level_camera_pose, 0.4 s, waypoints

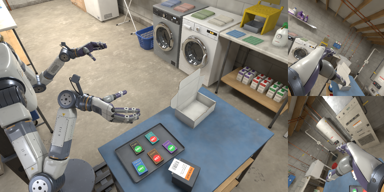R -78 505 512, 88 16 44, 44 1 -90, 96, tips 15 -12 123, 21 106 124, 4 106 125, -13 107 122, -28 104 102. L -306 602 1058, 87 19 -45, -49 38 -79, 96, tips 15 12 123, 21 -106 124, 4 -106 125, -13 -107 122, -28 -104 102. Base. Camera 1860, -3 68 73, 100 5 0
R481626378588516544544501410096t500500500i500500500m500500500r500500500l500500500 L423650515587519455451538421096t500500500i500500500m500500500r500500500l500500500 B500500500

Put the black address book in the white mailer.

L424651515587519455451538421096 B581506410
